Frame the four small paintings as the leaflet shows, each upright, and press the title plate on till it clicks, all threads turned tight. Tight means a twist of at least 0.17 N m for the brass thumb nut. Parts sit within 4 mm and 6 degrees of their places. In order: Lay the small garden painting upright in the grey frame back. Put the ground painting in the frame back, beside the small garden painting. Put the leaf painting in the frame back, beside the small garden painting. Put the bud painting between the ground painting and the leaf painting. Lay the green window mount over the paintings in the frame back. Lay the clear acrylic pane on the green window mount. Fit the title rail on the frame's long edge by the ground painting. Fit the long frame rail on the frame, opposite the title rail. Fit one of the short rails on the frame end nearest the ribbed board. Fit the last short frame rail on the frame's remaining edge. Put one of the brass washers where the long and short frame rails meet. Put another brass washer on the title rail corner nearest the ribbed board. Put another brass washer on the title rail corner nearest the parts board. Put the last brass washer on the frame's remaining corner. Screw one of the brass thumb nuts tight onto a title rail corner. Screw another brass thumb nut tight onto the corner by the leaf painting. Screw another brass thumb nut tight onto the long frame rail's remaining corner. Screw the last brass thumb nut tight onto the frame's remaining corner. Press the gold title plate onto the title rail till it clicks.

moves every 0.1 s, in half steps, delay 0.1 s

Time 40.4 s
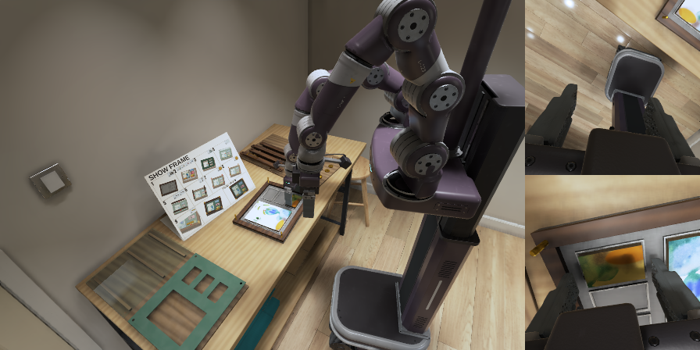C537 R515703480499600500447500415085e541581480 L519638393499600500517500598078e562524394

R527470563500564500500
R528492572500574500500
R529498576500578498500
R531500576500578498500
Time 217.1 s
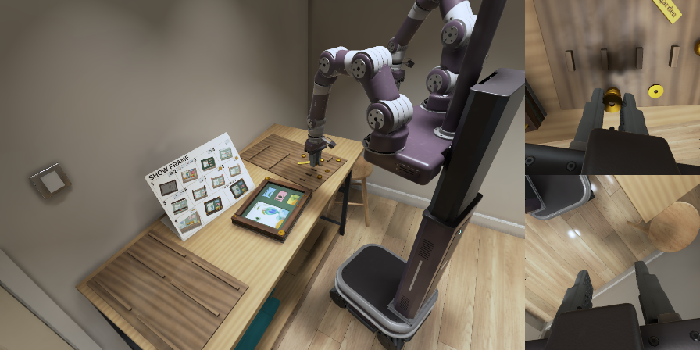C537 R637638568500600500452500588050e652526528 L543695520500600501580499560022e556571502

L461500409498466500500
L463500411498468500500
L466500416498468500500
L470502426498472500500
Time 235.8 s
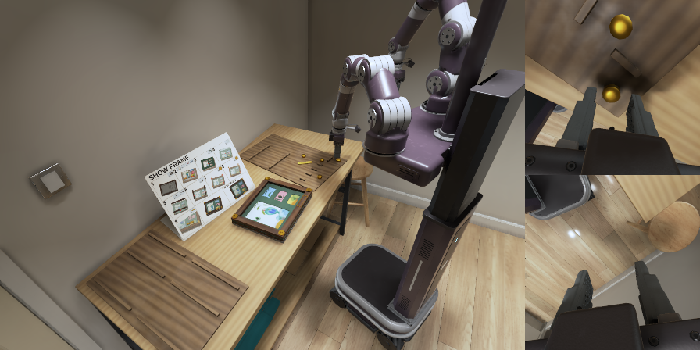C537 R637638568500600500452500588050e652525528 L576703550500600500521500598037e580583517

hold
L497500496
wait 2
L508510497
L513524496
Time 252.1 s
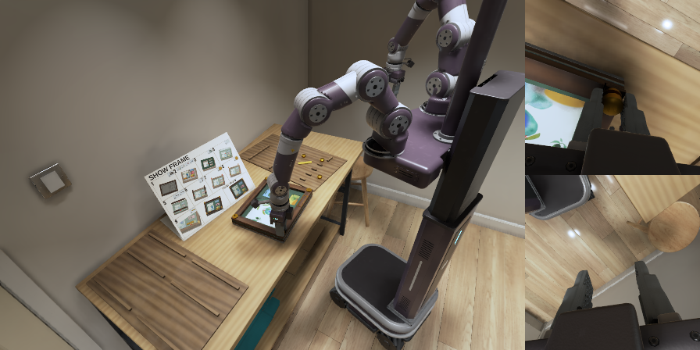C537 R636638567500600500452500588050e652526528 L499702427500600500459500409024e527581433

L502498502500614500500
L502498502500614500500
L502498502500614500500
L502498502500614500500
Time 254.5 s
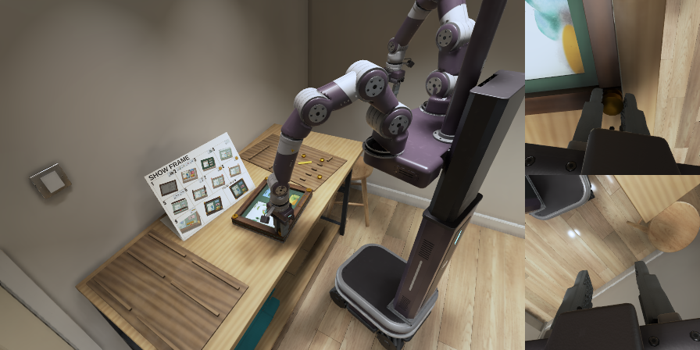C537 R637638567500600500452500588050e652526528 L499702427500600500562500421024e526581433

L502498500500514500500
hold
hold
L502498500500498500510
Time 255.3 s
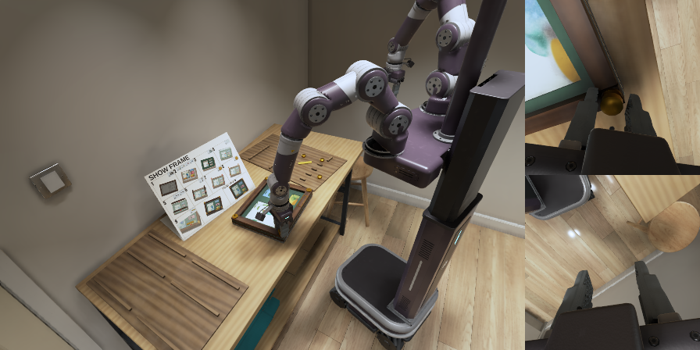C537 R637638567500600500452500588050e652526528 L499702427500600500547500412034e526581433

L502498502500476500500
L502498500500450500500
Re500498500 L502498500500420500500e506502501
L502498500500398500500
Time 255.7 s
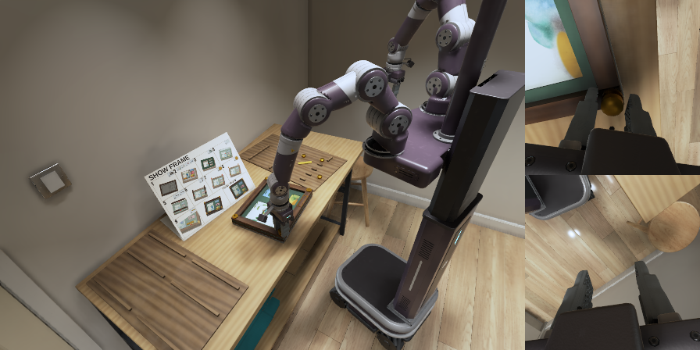C537 R637638567500600500452500588050e652525528 L499702427500600500563500422034e526581433

L502498500500388500500
L502498500500386500500
L502498500500386500500
L502498500500386500500
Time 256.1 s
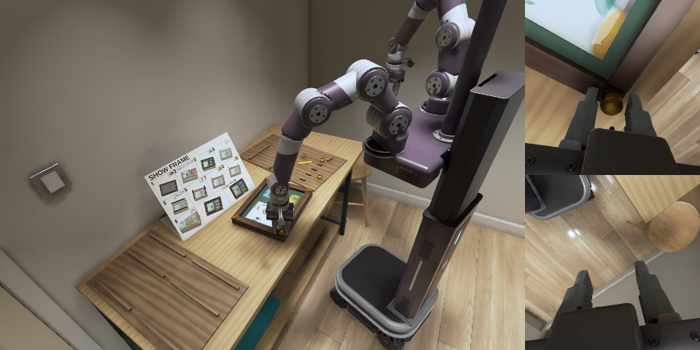C537 R637638567500600500452500588050e652525528 L499702427500600500600500494034e527581433

L502498500500386502500
L502498502500386502500
L502498502502386500500
L502498500502386500500
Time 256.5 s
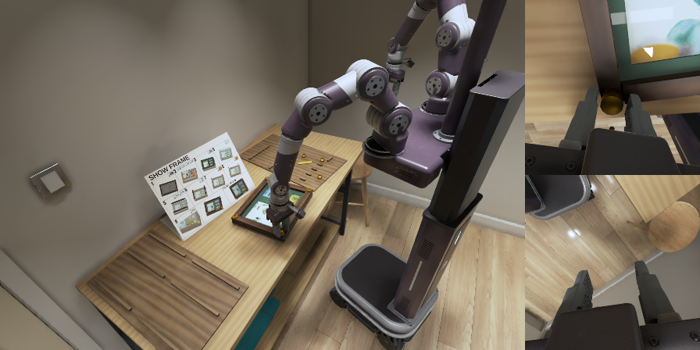C537 R636638567500600500452500588050e652525528 L499702427500600500576500565034e527581434

L502498500500386500500
L502498500500386500500
L502498500502388500500
L502498500502388502500
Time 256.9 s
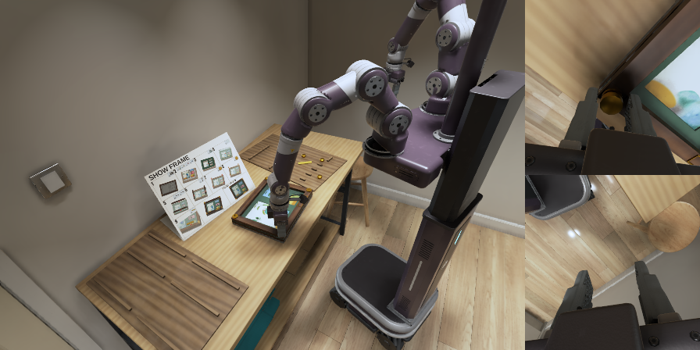C537 R636638567500600500452500588050e652525528 L499702427500600500498500600034e526581434

Re500498500 L502498500500386502500e506502501
L500498500500386500500
L502498500502386500500
L502498500500386500500
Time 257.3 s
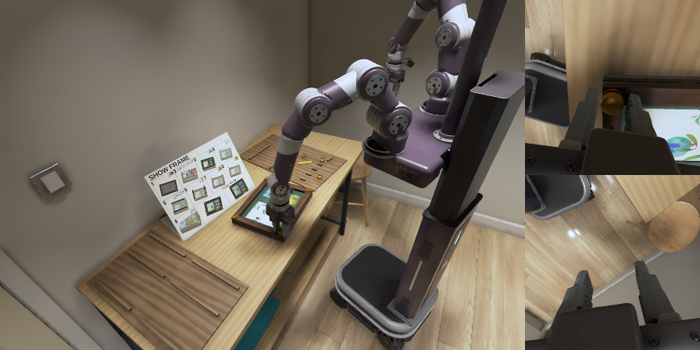C537 R637638567500600500452500588050e652525528 L499702427500600500416500554034e527581434

L502498500500386500500
L502498502500386502500
L502498502500386502500
L502498500500386500500
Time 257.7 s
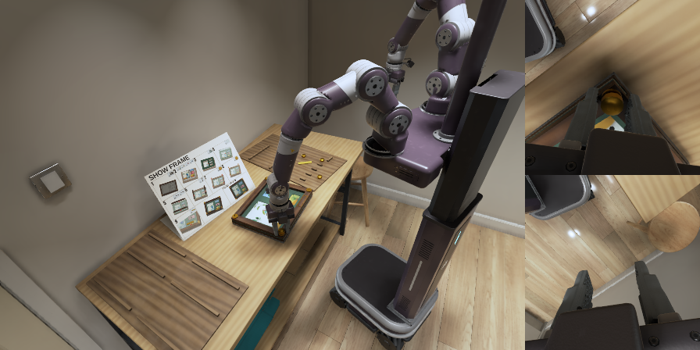C537 R636638567500600500452500588050e652525528 L499702427500600500402500480034e527581434

L502498500502386500500
L502498500500390502500
L502498500500406502500
L502498500500428500500
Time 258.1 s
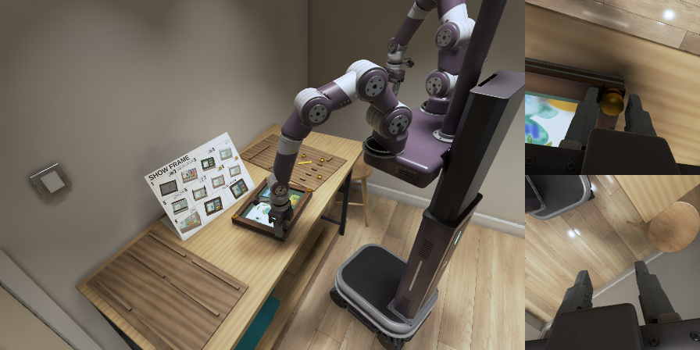C537 R636638567500600500452500588050e652525528 L499702427500600500462500407034e527581433

L502498500500460500500
hold
hold
L502498500500500500482
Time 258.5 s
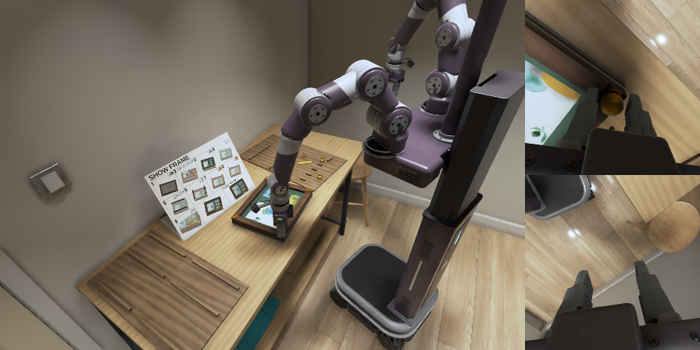C537 R636638567500600500452500588050e652525528 L499702427500600500496500400034e526581433

hold
hold
hold
L502498500500504500500
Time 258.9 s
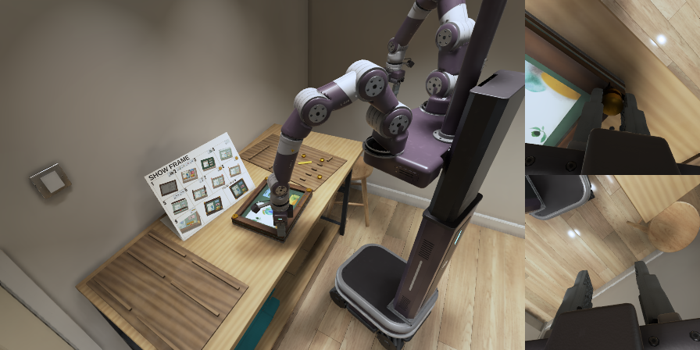C537 R637638567500600500452500588050e652525528 L499702427500600500496500400024e526581433

L502498500500524500500
L502498500500550500500
L502498500500580500500
L502498502500604500500
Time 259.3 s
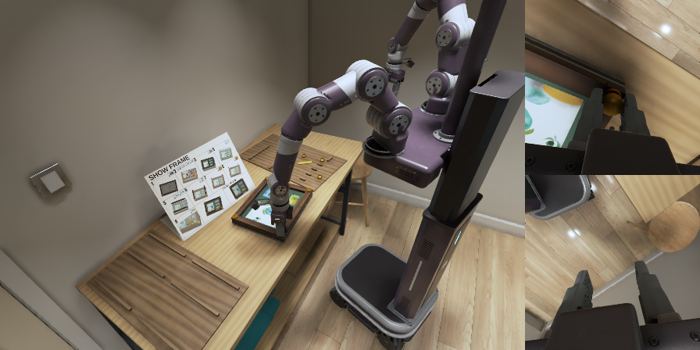C537 R636638567500600500452500588050e652525528 L499702427500600500469500405024e526581433

Re500498500 L502498502498612500500e507502503
L502498502498614500500
L502498502500614500500
L502498502500614500500
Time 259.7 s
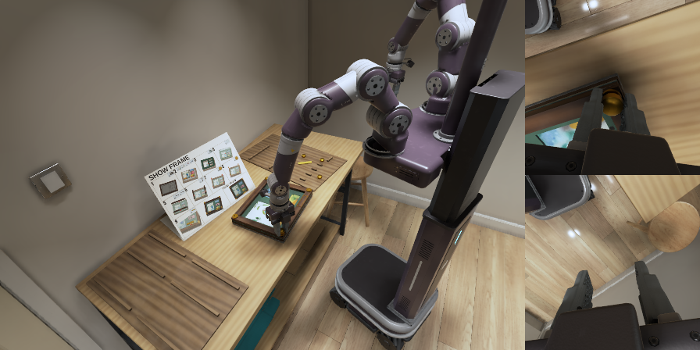C537 R637638567500600500452500587050e652525528 L499702427500600500408500462024e527581434

L502498502500614500500
L502498502500614500500
L502498502498614500500
L502498502498614500500
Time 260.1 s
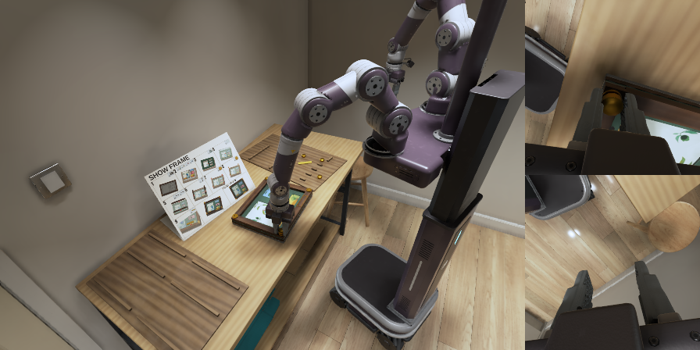C537 R636638567500600500452500588050e652525528 L499702427500600500407500537024e527581433

L502498502500614498500
L504498501500614498500
L504498501498614500500
L504498501498614500500
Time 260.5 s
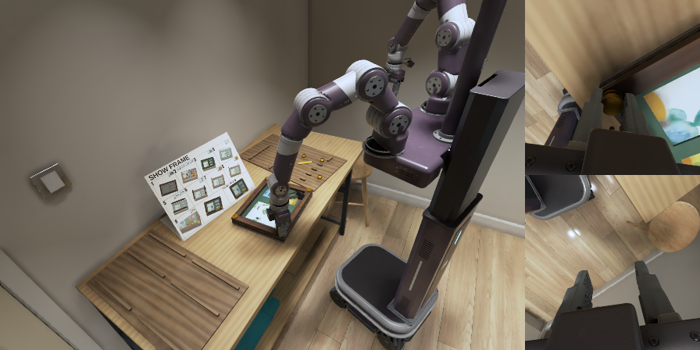C537 R636638567500600500452500588050e652525528 L499702427500600500480500598024e526581433

Re500498500 L504498501498614498500e504504501
L504498501498614498500
L504498499498614500500
L504498499500614500500
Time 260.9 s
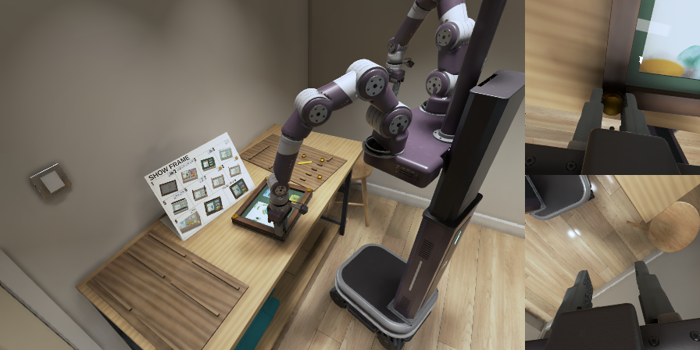C537 R636638567500600500452500588050e652525528 L499702427500600500562500578024e527581434

L502498500498614500500
L502498500498614500500
L502498500500614500500
L502498500500614500500
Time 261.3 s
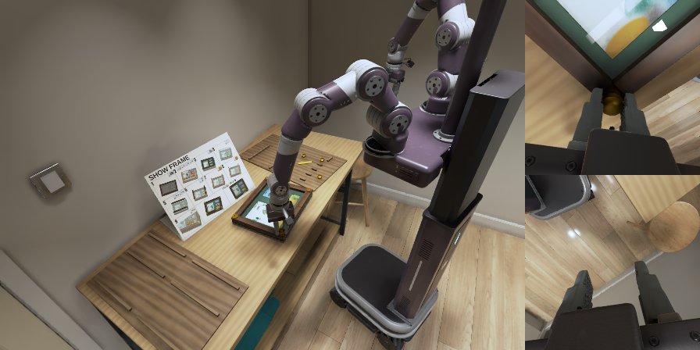C537 R637638567500600500452500588050e652525528 L499702427500600500600500502024e527581433

L502498500498614500500
L502498500498610500500
L502498500500594500500
L502498500500572500500
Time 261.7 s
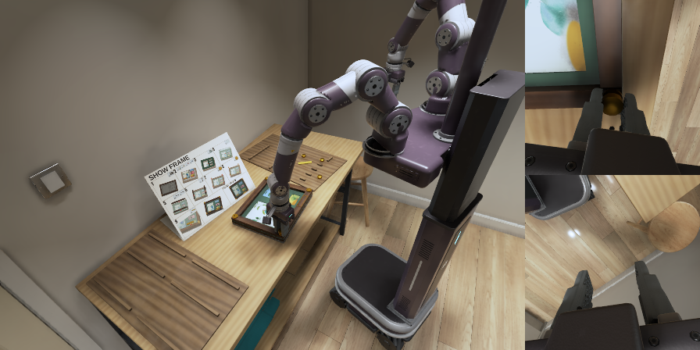C537 R637638567500600500452500588050e652525528 L499702427500600500568500426024e526581433

L502498500500542500500
hold
hold
hold
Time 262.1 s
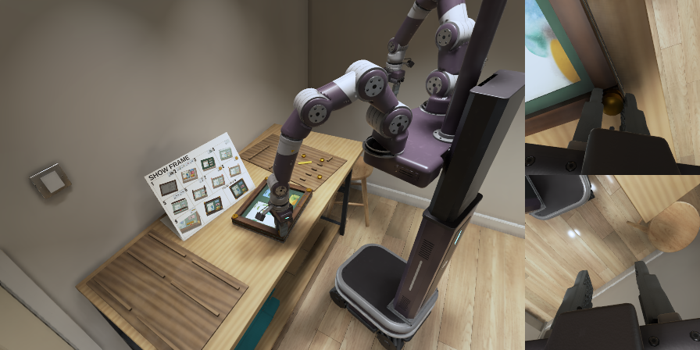C537 R637638567500600500452500588050e652525528 L499702427500600500546500411024e526581433

L502498500500500500510
hold
hold
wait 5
L502496500500486500500
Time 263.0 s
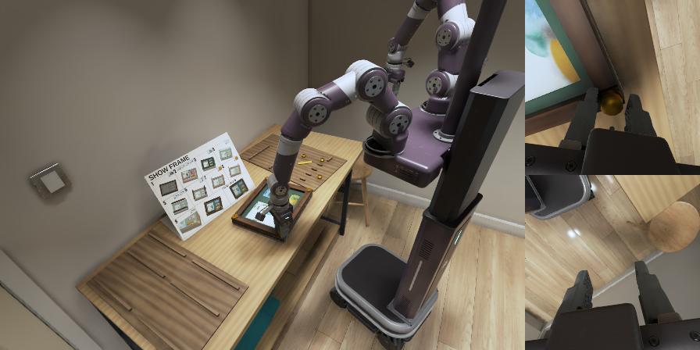C537 R636638567500600500452500588050e652525528 L499702427500600500546500411034e526581433

L502496500500462500500
L502498500500434500500
Re500498500 L502500502500408500500e507504503
L502498502500392500500
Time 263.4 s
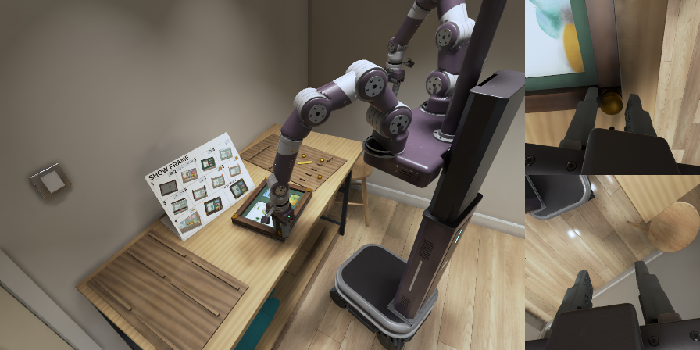C537 R637638567500600500452500588050e652525528 L499702427500600500569500428034e526581433

L502498500500386500500
L502498500500386500500
L502498500500386500500
L502498500500386500500
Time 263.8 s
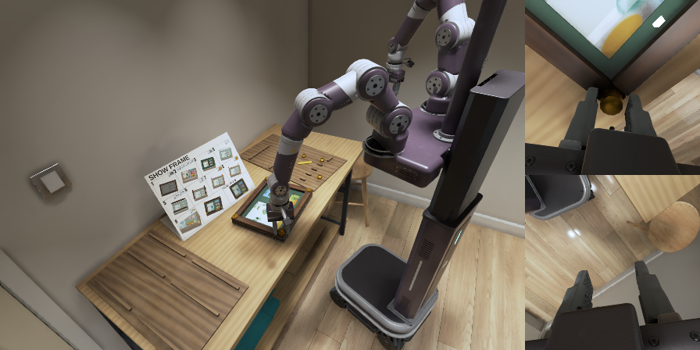C537 R637638567500600500452500588050e652525528 L499702427500600500600500505034e527581433

L502498500500386500500
L502498500500386502500
L502498500500386502500
L502498500502386500500
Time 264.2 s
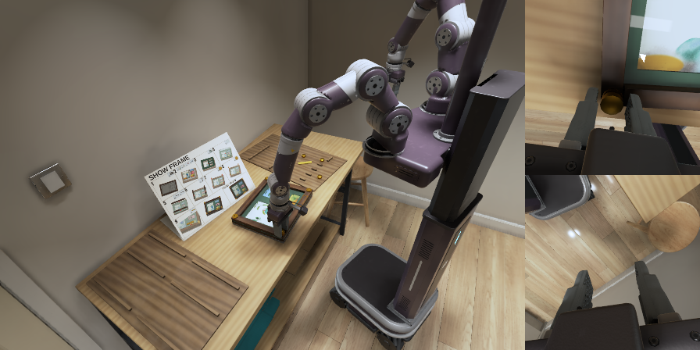C537 R636638567500600500452500588050e652525528 L499702427500600500551500586034e527581434

L502498502502388500500
L500498500500386500500
L500498500500386500500
L502498500500386502500
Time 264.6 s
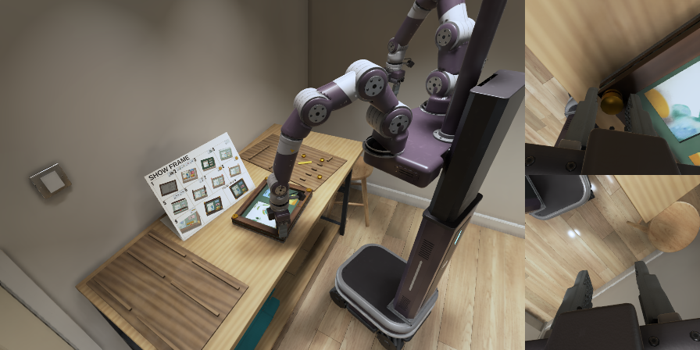C537 R637638567500600500452500588050e652525528 L499702427500600500466500594034e526581434

L502498500500386502500
L502498500502386500500
L502498500502386500500
L502498500500386502500e506502501
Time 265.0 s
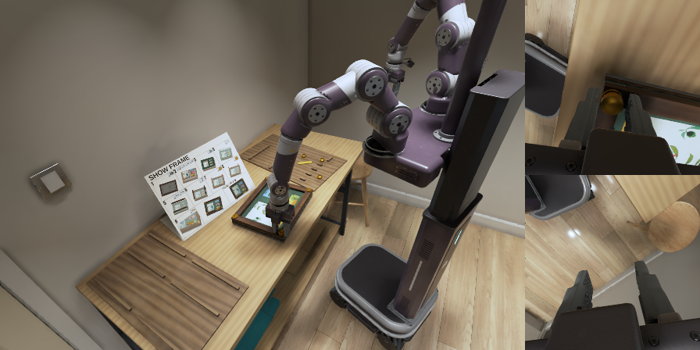C537 R637638567500600500452500588050e652525528 L499702427501600500406500534034e526581433

L502498502500386502500
L502498502500388500500
L502498500500388500500
L502498500500386502500
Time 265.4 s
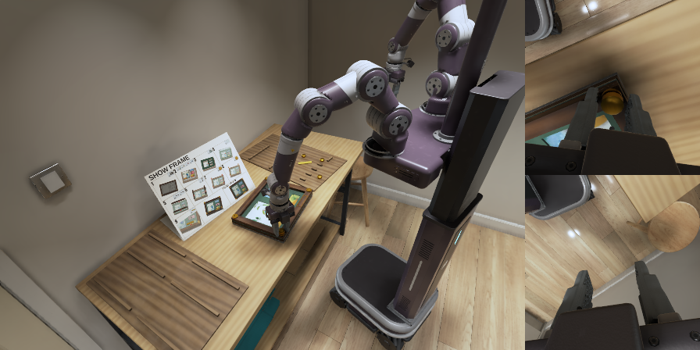C537 R637638567500600500452500588050e652526528 L499702427500600500409500459034e527581434

L502498500502386502500
L502498500502396500500
L502498500500416500500
L502498502500444500500
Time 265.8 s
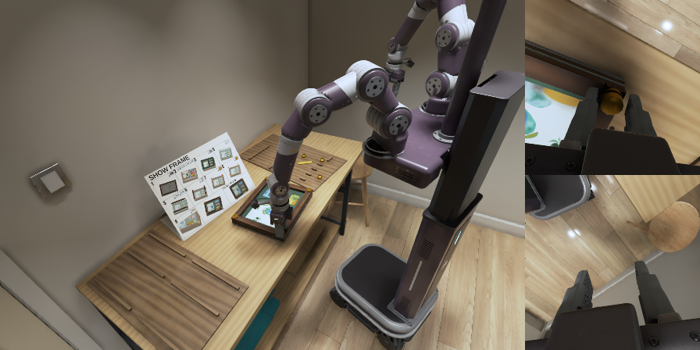C537 R637638567500600500452500588050e652526528 L499702427500600500471500404034e527581433

L502498502500476500500
hold
L502498500500500500500
hold
L502498500500500500482
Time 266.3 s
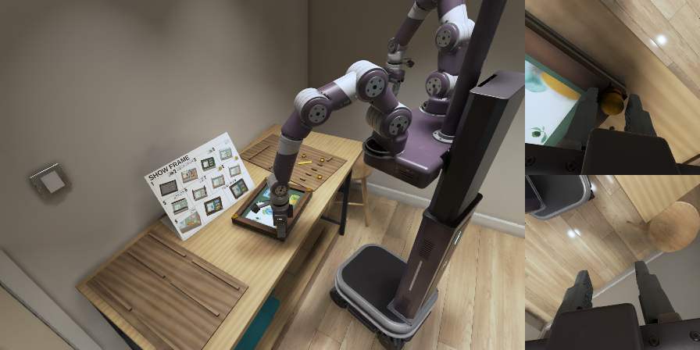C537 R637638567500600500452500588050e652526528 L499702427500600500496500400034e527581433

hold
hold
hold
L502498500500514502500
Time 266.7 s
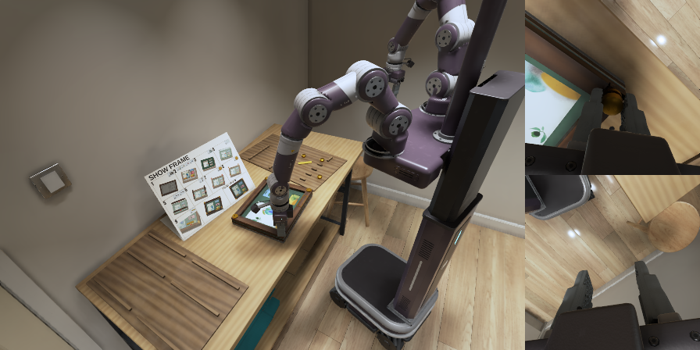C537 R636638567500600500452500588050e652526528 L499702427501600500496500400024e527581433

L502498500500536500500
L502498500500564500500
L502498500500594500500
L502498500498610500500
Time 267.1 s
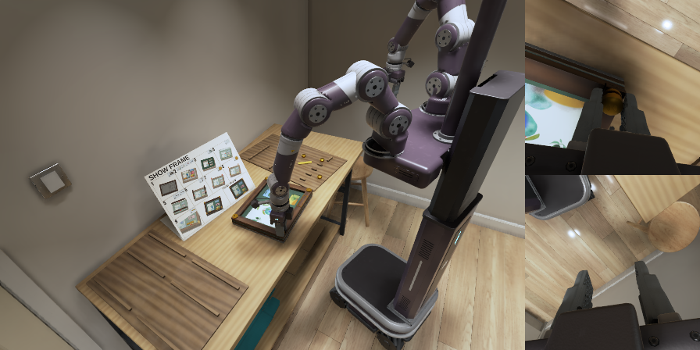C537 R636638567500600500452500588050e652526528 L499702427500600500460500409024e526581433

L502498500498612500500
L502498502500614500500
Re500498500 L502498502500614500500e506504501
L502498502500614500500
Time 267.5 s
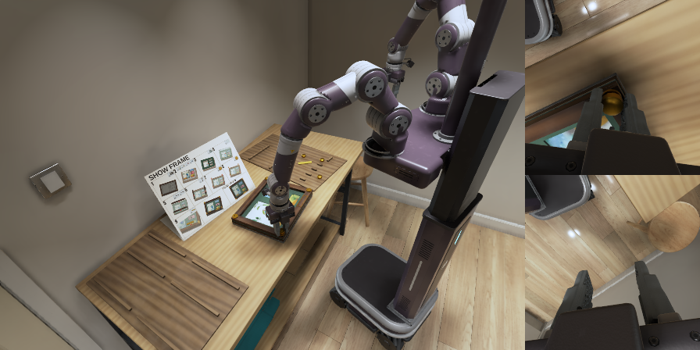C537 R636638567500600500452500588050e652526528 L499702427500600500404500472024e526581433

L502498502500614500500
L502498502500614500500
L502498502498614500500
L502498502498614500500
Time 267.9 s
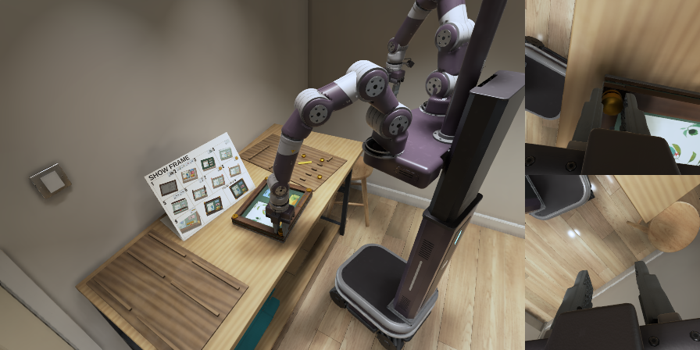C537 R636638567500600500452500588050e652525528 L499702427500600500417500556024e527581433

L502498502500614500500
L502498502500614498500
L504498499498614498500
L504498499498614500500
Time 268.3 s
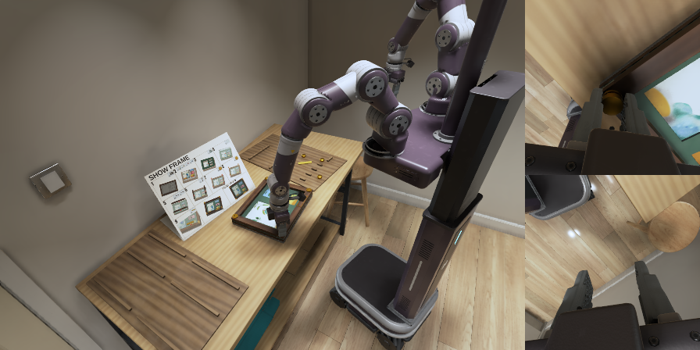C537 R636638567500600500452500588050e652525528 L499702427500600500491500600024e527581433

L504498499498614500500
L502498500498614500500
L502498500498614500500
Re500498500 L502498500498614500500e507504503
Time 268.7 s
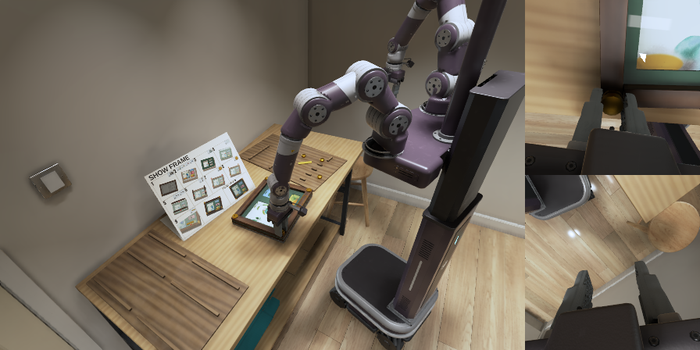C537 R636638567500600500452500588050e652525528 L499703427500600500571500571024e526581433

L502498500498614500500
L502498500498614500500
L502498500498614500500
L502498500500614500500
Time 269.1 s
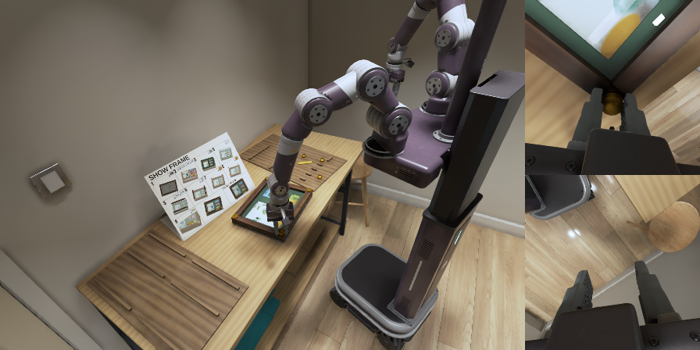C537 R637638567500600500452500588050e652525528 L499703427500600500600500490024e527581434

L502498500500614500500
L502498500498602500500
L502498500498584500500
L502498500500556500500
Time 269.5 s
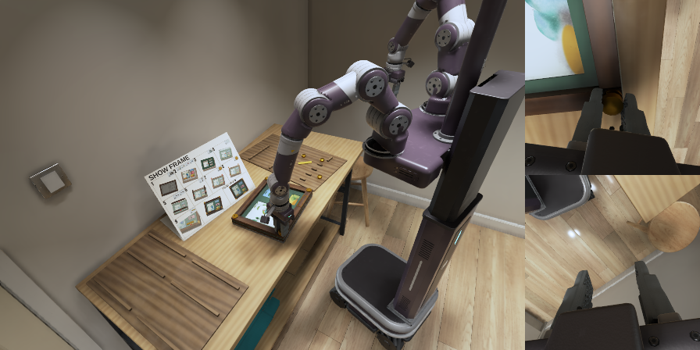C537 R637638567500600500452500588050e652525528 L499703427500600500562500421024e527581434

L502498500500524500500
L502498500500506500500
hold
hold
L502498500500500500510
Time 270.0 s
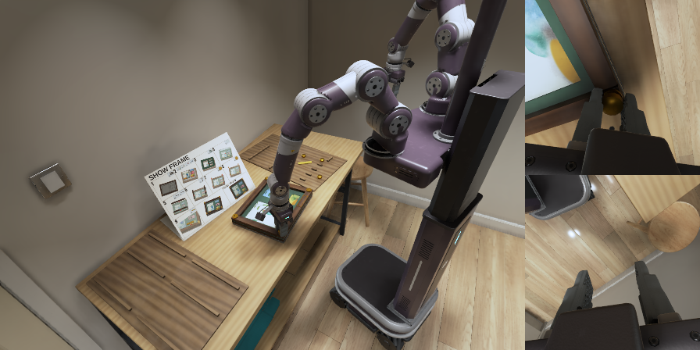C537 R637638567500600500452500588050e652525528 L499703427500600500546500411024e527581433

L502498500500500500509
hold
hold
L502498500500488500500
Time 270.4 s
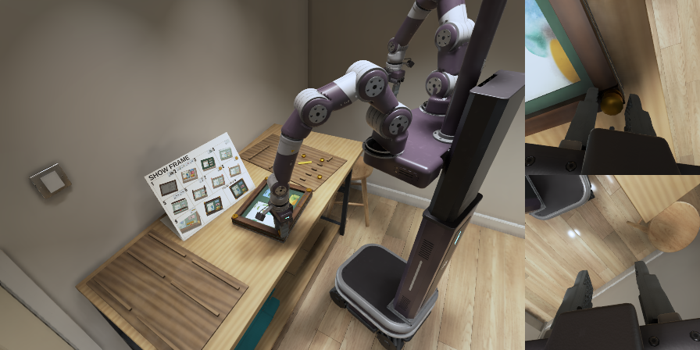C537 R636638567500600500452500588050e652525528 L499703427500600500546500411033e527581433

L502498500500466500500
L502498500500438500500
L502498500500414502500
L502498500500400502500
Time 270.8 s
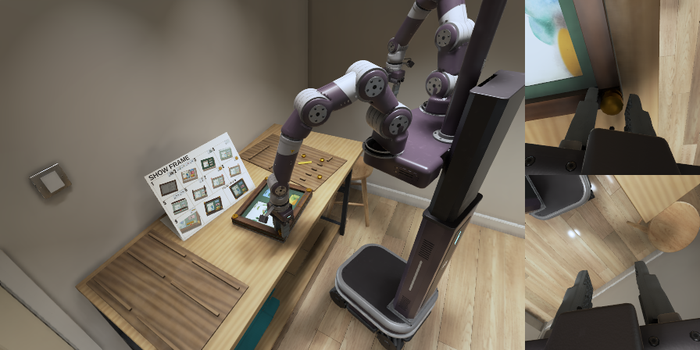C537 R637638567500600500452500588050e652525528 L499703427500600500568500427033e526581433

L502498502502394500500
L502498502502394500500
L502498500500394500500
L500498500500394500500
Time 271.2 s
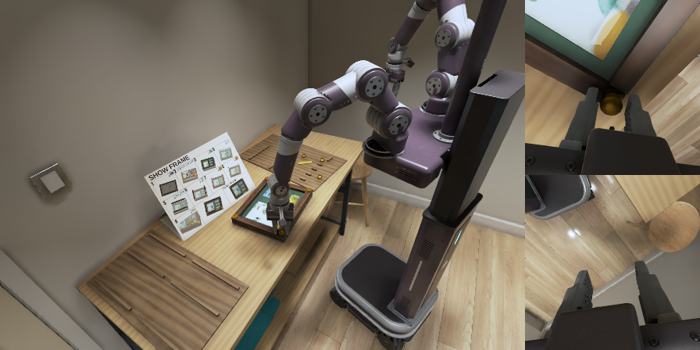C537 R637638567500600500452500588050e652525528 L499703427500600500600500497033e526581433

Re500498500 L500498500500394500500e506504501
L502498500500394500500
L502498500500394500500
L504498499502394500500
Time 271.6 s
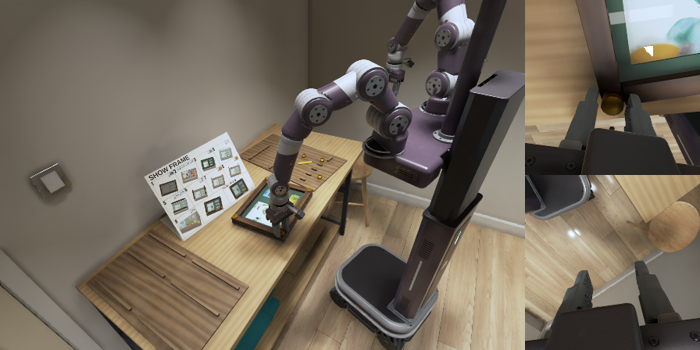C537 R636638567500600500452500588050e652525528 L499703427500600500570500571033e527581434

L502498500502394502500
L502498500500394502500
L502498502500394500500
L502498502502394500500
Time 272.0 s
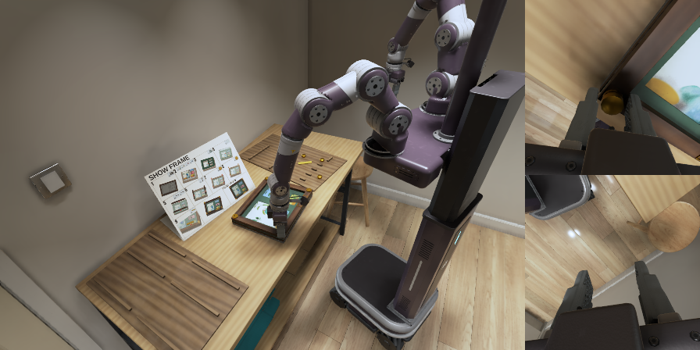C537 R636638567500600500452500588050e652525528 L499703427500600500496500600033e527581434

L502498500502394500500
L502498500500394500500
L502498500500394500500
L502498500500404502500
